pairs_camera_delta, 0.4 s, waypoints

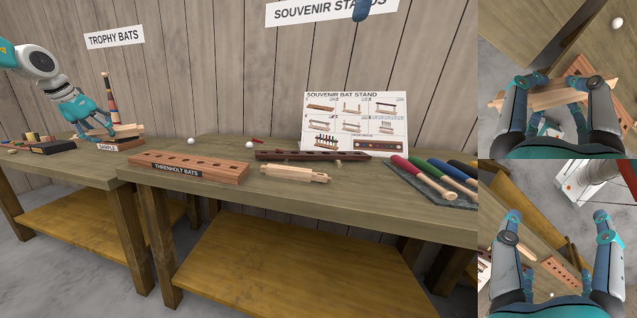R 117 -139 119, -2 94 35, -97 -10 22, 126, tips 0 -73 123, 72 0 123, 0 72 123, -72 0 123. L -432 -83 547, 16 62 77, 28 -77 57, 40, tips 0 25 123, 26 0 122, 0 -28 122, -28 0 122. Base. Head 13 20. Camera 233, 0 -94 -34

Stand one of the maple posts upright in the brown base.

R: position x=+0 y=+0 z=+1 thumb thumb_x=+0 thumb_y=+0 thumb_z=+0 index index_x=+0 index_y=+0 index_z=+0 middle middle_x=+0 middle_y=+0 middle_z=+0 ring ring_x=+0 ring_y=+0 ring_z=+0 | L: position x=+20 y=-18 z=+8 rotation rx=+14.7 ry=+19.5 rz=+23.0 grip=-15 thumb thumb_x=+0 thumb_y=-26 thumb_z=-14 index index_x=-35 index_y=+0 index_z=-21 middle middle_x=-2 middle_y=+36 middle_z=-21 ring ring_x=+37 ring_y=+0 ring_z=-21 | base forward=+0 left=+0 turn_left=-0.1
